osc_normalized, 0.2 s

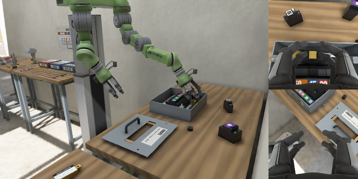R 454 -336 152, 38 42 -82, 75 -67 0, 51, tips 19 -34 147, 18 34 147, -18 34 147, -18 -34 147. L 767 -38 83, 61 0 -79, 0 -100 0, 33, tips 19 25 146, 18 -24 147, -18 -24 146, -18 24 147. Base. Camera 1090 -1061 485, -56 76 -32, 81 58 -4

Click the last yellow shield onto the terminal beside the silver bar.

[0.000, 0.000, 0.000, 0.000, 0.000, 0.000, 0.18, 0.000, 0.000, 0.000, 0.000, 0.000, 0.000, 0.000, 0.000, 0.000, 0.000, 0.000, 0.000, 0.002, -0.001, -0.041, 0.000, 0.000, 0.000, 0.49, 0.000, 0.000, 0.000, 0.000, 0.007, 0.000, 0.000, 0.012, 0.002, 0.000, -0.011, 0.002, 0.000, 0.000, 0.000]
